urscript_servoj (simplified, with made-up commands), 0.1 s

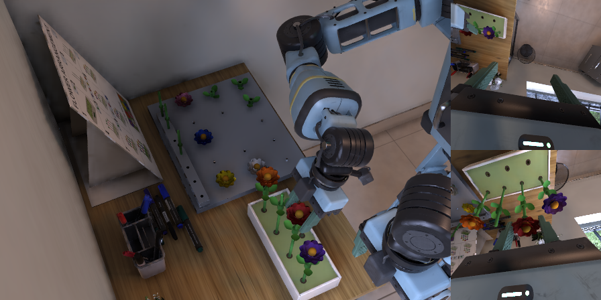R joints 81 18 -77 101 54 -96 77, 476 -34 248, 34 0 -94, 0 100 0, 50. L joints 119 35 -90 83 -75 103 -130, 500 208 467, 0 0 -100, 0 100 0, 110. Torso joints 509. Base. Camera 812 362 1178, -24 -53 -81, -91 41 -1
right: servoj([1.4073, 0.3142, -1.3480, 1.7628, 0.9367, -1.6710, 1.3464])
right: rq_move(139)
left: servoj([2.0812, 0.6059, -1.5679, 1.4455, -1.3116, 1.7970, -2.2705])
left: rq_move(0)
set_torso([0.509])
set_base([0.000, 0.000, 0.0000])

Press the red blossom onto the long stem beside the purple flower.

right: servoj([1.3874, 0.3158, -1.3599, 1.7570, 0.9154, -1.6513, 1.3450])
right: rq_move(166)
left: servoj([2.0810, 0.6049, -1.5683, 1.4441, -1.3118, 1.7972, -2.2710])
set_base([0.000, 0.000, 0.0003])
